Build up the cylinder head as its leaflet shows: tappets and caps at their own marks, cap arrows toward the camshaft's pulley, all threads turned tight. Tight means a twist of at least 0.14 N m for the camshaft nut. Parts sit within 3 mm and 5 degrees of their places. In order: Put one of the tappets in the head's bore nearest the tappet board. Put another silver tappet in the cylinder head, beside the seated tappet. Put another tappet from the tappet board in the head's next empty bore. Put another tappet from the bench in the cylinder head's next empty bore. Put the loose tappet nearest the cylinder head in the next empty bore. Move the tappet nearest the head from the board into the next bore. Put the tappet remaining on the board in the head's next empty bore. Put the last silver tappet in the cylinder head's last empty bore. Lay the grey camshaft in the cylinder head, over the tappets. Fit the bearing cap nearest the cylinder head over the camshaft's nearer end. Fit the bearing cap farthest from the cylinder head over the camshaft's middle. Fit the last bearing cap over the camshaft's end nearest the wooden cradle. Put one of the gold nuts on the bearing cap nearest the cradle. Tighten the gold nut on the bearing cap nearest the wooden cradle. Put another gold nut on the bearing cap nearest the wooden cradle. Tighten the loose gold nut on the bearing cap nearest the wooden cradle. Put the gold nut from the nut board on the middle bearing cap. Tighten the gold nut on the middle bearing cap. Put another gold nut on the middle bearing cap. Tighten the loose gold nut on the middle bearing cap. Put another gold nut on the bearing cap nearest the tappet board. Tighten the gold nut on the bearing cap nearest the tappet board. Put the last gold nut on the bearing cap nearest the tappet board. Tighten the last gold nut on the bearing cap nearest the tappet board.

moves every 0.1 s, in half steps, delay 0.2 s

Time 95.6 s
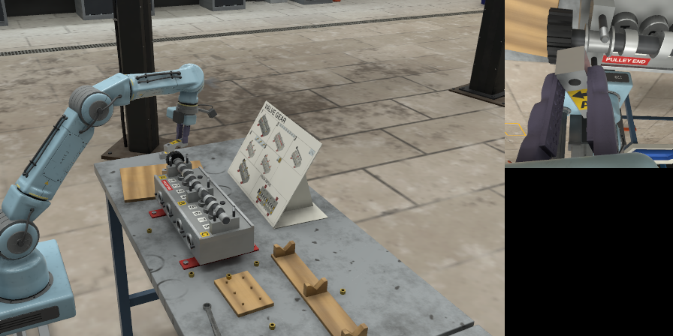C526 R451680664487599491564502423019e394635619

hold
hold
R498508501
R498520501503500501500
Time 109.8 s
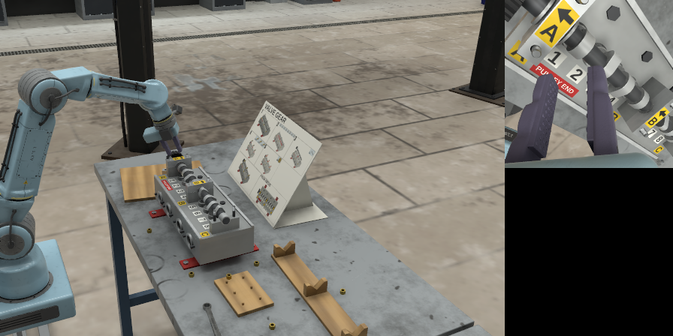C526 R447681654531594515595468499025e373615591

R460538607473420508500
R461558598480424508500
R464574593482430510500
R467580583484434509500
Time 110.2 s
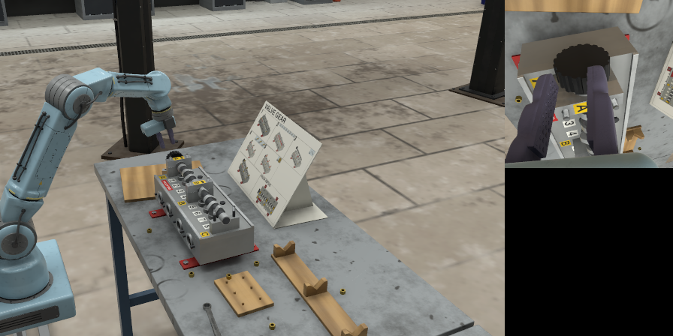C526 R438687678518598509577480560025e385623604

R467580583486434510500e549566569
R467582583489434512500
R470578580491438511500
R473566567494448508500
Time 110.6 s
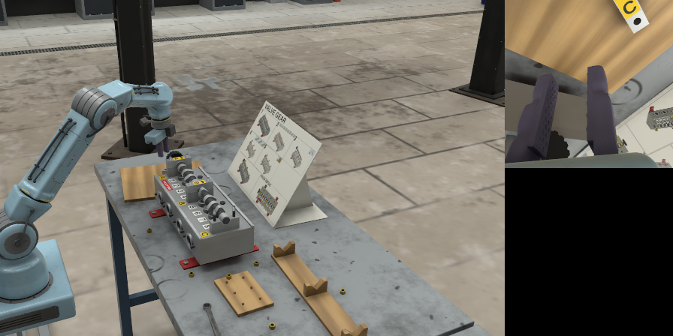C526 R431704697507600504538494592025e395636619

R479548548496462508500
R489526526499478504500
hold
hold
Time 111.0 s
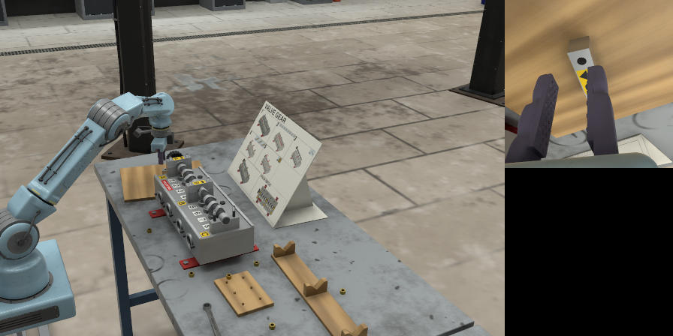C526 R426717710500600500504500600025e400650633

hold
R511522496500500500505
R521540493498500501500
R517544495
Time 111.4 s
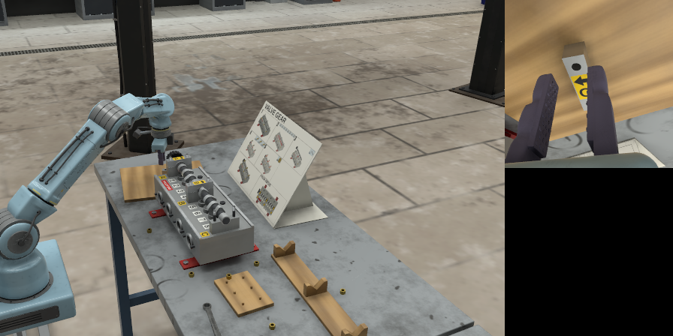C526 R426718710500600501503499600025e401651634

R506534498
R501518497
R502506499
hold
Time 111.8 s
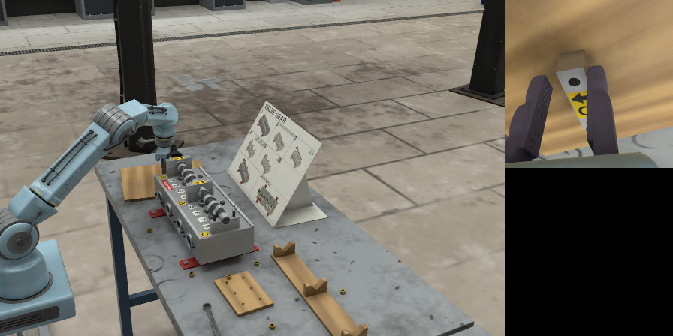C526 R429726709500600500503500600030e403655635

hold
R500500500500500500470
hold
hold
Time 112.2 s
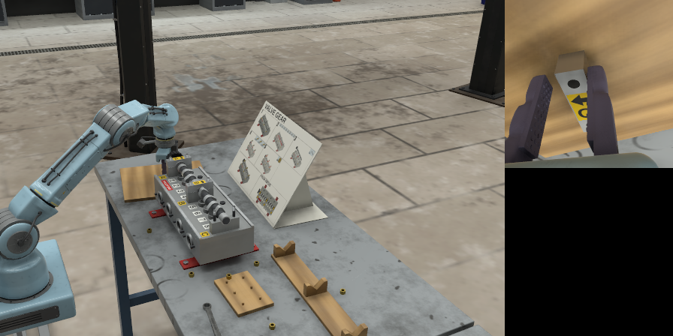C526 R429726709500600500503500600030e404655635

hold
R500496500
R503476495500502500500
R508450485500508500500
